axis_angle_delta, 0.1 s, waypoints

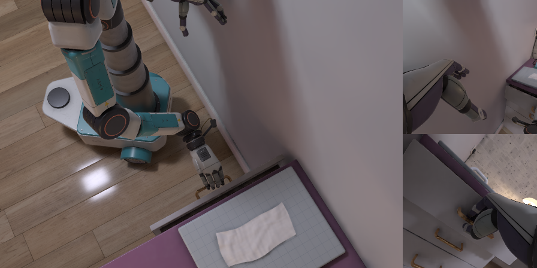R 387 -396 639, 34 -48 -81, 47 -66 59, 7, tips 15 37 122, 21 59 122, 4 59 123, -13 58 120, -28 61 108. L 296 -33 976, 39 -51 -77, -92 -22 -32, 93, tips 15 10 122, 21 -103 119, 4 -105 123, -13 -106 119, -28 -102 98. Camera 371 -744 2108, -4 32 -95, 99 11 0

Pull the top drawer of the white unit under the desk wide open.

right position: -0.1 0.2 0.0; rotation: 0.69 0.45 0.57 0.9; gripper: 0.1; thumb: 0.0 0.5 0.0; index: 0.0 -0.1 0.0; middle: 0.0 -0.5 0.0; ring: 0.0 -0.1 -0.1; little: 0.0 -0.5 0.0
left position: 0.0 0.0 0.0
